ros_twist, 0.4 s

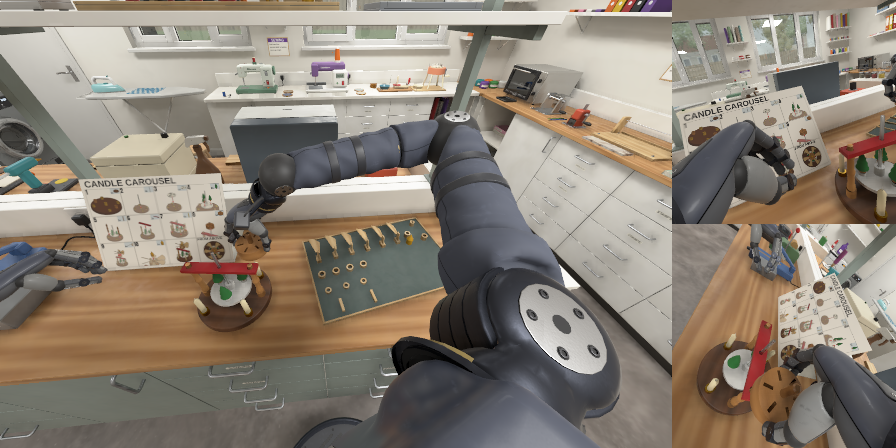R 519 -146 235, 0 0 -100, 86 52 -1, 64, tips 15 9 124, 24 89 125, 7 88 125, -10 42 56, -22 42 51. L 685 152 212, -9 -62 -78, -69 60 -40, 5, tips 15 -37 125, 21 -57 126, 4 -57 126, -12 -57 122, -28 -60 109. Base. Head -41 43. Camera 113 -55 638, 55 -48 -68, -66 -75 0

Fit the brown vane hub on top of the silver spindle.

right_twist: {linear: {x: 0.121, y: 0.172, z: 0.049}, angular: {x: -0.01, y: 0.00, z: 0.04}}
right_gripper: {position: 0.050}
right_thumb: {thumb_x: 0.000, thumb_y: 0.000, thumb_z: 0.000}
right_index: {index_x: 0.000, index_y: 0.000, index_z: 0.000}
right_middle: {middle_x: 0.000, middle_y: 0.000, middle_z: 0.000}
right_ring: {ring_x: 0.000, ring_y: 0.000, ring_z: 0.000}
right_little: {little_x: 0.000, little_y: 0.000, little_z: 0.000}
left_twist: {linear: {x: 0.000, y: 0.000, z: 0.000}, angular: {x: 0.00, y: 0.00, z: 0.00}}
left_gripper: {position: 0.005}
left_thumb: {thumb_x: 0.000, thumb_y: 0.000, thumb_z: 0.000}
left_index: {index_x: 0.000, index_y: 0.000, index_z: 0.000}
left_middle: {middle_x: 0.000, middle_y: 0.000, middle_z: 0.000}
left_ring: {ring_x: 0.000, ring_y: 0.000, ring_z: 0.000}
left_little: {little_x: 0.000, little_y: 0.000, little_z: 0.000}
cmd_vel: {linear: {x: 0.000, y: 0.000}, angular: {z: 0.000}}
head: {pan: 0.00, tilt: 0.00}
